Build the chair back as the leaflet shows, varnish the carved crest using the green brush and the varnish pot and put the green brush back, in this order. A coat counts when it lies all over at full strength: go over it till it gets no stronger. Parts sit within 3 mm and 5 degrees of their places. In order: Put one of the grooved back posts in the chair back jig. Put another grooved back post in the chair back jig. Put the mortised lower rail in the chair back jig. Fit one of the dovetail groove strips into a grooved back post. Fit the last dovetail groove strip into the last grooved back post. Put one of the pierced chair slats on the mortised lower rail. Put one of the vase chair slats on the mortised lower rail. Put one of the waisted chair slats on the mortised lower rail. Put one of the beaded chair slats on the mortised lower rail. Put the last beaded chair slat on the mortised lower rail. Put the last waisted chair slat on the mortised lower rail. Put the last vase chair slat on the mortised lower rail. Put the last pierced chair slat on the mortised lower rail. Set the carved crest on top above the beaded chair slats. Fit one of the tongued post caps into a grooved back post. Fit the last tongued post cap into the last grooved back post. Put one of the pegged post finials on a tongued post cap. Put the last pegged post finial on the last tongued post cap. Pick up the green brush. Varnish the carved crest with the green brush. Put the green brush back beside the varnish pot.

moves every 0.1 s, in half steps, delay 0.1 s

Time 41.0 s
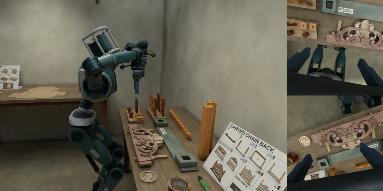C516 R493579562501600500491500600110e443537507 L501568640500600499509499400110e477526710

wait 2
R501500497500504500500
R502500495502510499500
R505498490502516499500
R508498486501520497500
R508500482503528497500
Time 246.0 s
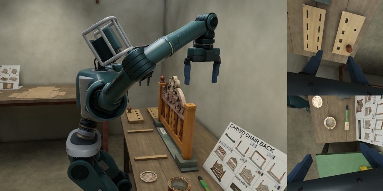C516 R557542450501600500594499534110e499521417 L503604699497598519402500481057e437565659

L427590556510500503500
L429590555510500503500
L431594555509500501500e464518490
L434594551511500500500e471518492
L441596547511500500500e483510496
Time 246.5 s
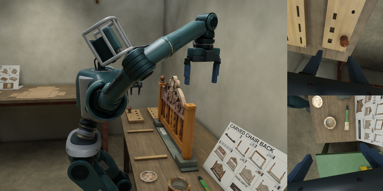C516 R557542450501600500594499534110e499521417 L483629714495596527402500482057e424571657

L452596536507500502500e500502500
L468580523504500500500e513492506
L485554512
L495530504
L500512500
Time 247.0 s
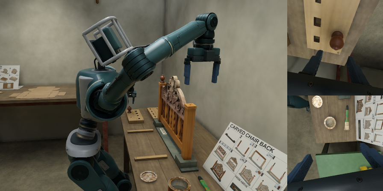C516 R557541450501600500594499534110e499521417 L472651723494594533402500482057e425571657

hold
hold
hold
L500514500
L500528500
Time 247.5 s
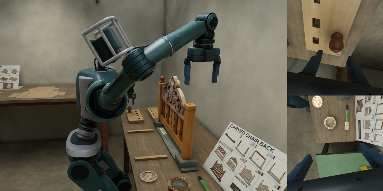C516 R557542450501600500594499534110e499521417 L472653723494594533402501482057e425571657

L502542499
L502550499501498502500
L500544500
L500532500500500500460
L500518500499500498460
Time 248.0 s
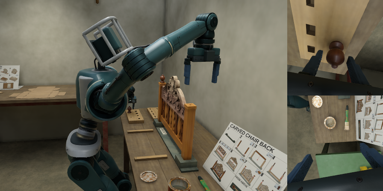C516 R557542450501600500594499534110e499521417 L472664723493594533402500481056e433570659

L500506500500500500460
L500500500500500500460
L502498499500500500490
L500500500500500500490
L500500500500500500490
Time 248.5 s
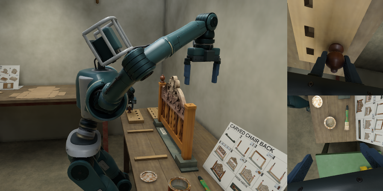C516 R557542450501600500594499534110e499521417 L472666723493594533402500481037e435571659

hold
L500496500
L500486500
L501472497
L505456490500506500500e462494496
Re500496500 L512444476500512500500e451490491
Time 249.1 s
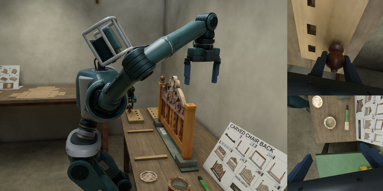C516 R557542450501600500594499534110e499521417 L472661723494594533402500481037e432570658

L526436451500526500500e440490489
L539434429500540500500
L549432412500552500500
L553438404500558500500
L557442398500558500500
